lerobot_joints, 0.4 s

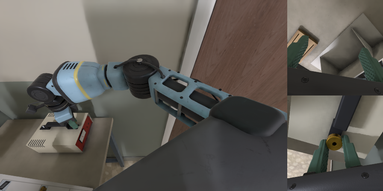R joints 104 -8 -101 56 95 -81 -29, 516 80 117, 0 0 -100, 100 4 0, 25. L joints 128 79 -87 123 109 -109 47, 328 381 322, 0 0 -100, 0 -100 0, 90. Torso joints 489. Base. Camera 120 -42 566, 61 -36 -70, -51 -86 0
{"right_j1.pos": 103.6, "right_j2.pos": -7.8, "right_j3.pos": -100.8, "right_j4.pos": 56.0, "right_j5.pos": 95.4, "right_j6.pos": -80.8, "right_j7.pos": -28.6, "right_grip.pos": 23, "left_j1.pos": 127.8, "left_j2.pos": 79.0, "left_j3.pos": -86.8, "left_j4.pos": 122.9, "left_j5.pos": 108.7, "left_j6.pos": -109.1, "left_j7.pos": 47.5, "left_grip.pos": 82, "t1.pos": 489.4, "forward.pos": 0.0, "left.pos": 0.0, "turn_left.pos": 0.0}

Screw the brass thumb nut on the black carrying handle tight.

{"right_j1.pos": 104.6, "right_j2.pos": -7.8, "right_j3.pos": -102.2, "right_j4.pos": 57.1, "right_j5.pos": 96.8, "right_j6.pos": -80.1, "right_j7.pos": 24.4, "right_grip.pos": 0, "left_j1.pos": 127.9, "left_j2.pos": 79.1, "left_j3.pos": -86.7, "left_j4.pos": 123.0, "left_j5.pos": 108.8, "left_j6.pos": -109.2, "left_j7.pos": 47.5, "left_grip.pos": 82, "t1.pos": 488.9, "forward.pos": 0.1, "left.pos": 0.1, "turn_left.pos": 0.0}
